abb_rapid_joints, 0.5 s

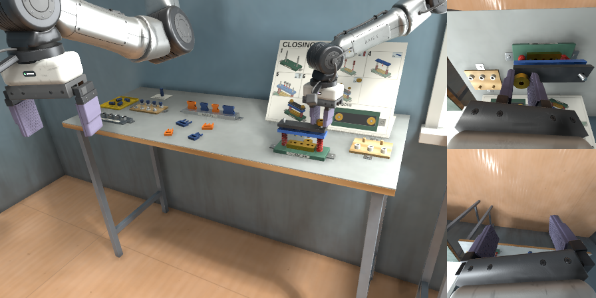R joints 29 -10 16 88 -18 -113 -17, 547 -257 1118, 0 0 -100, 0 -100 0, 94. L joints -22 40 -57 118 0 -73 34, 67 181 914, 1 0 -100, -53 -85 0, 27. Torso joints 644. Base. Camera 968 80 1304, -87 -18 -47, -16 98 -8
T_ROB_R: MoveAbsJ [29.0,-10.5,16.4,87.7,-18.3,-112.8,-17.0], vmax, fine, tool0;
T_ROB_R: g_MoveTo 94.0;
T_ROB_L: MoveAbsJ [-22.2,40.0,-57.2,117.6,-0.1,-72.6,33.6], vmax, fine, tool0;
T_ROB_L: g_MoveTo 26.8;
Set_torso [643.6];
Set_base [0.0,0.0,0.0];

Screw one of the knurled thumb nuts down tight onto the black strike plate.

T_ROB_R: MoveAbsJ [29.1,-10.4,16.3,87.9,-18.3,-113.0,-17.1], vmax, fine, tool0;
T_ROB_L: MoveAbsJ [-9.4,44.5,-73.7,117.6,2.0,-72.1,-1.1], vmax, fine, tool0;
T_ROB_L: g_MoveTo 0.0;
Set_torso [642.4];
Set_base [0.1,0.0,0.0];
